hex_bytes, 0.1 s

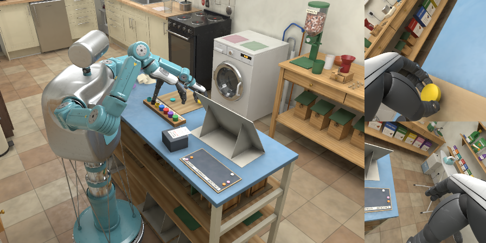R -55 603 1093, 0 100 0, 99 0 -15, 96, tips 15 -12 123, 21 106 124, 4 106 125. L 117 1054 1883, 0 100 0, -99 0 -11, 28, tips 15 -26 124, 24 -70 125, 5 -69 124. Base. Camera 1090, 0 55 84, 100 0 0

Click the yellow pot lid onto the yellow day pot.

8008008008008008000008008008008008008008008008008179097A880481981DDCA800800800800800800800800800800800800
